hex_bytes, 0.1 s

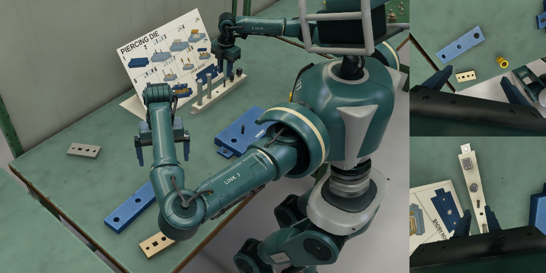R 80 919 1368, 0 100 0, 75 1 -66, 32. L -109 802 778, 0 100 0, 99 0 17, 110. Base. Camera 1834, 0 68 73, 100 0 0

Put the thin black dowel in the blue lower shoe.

805803862800800800B67800800800800800800000800800800
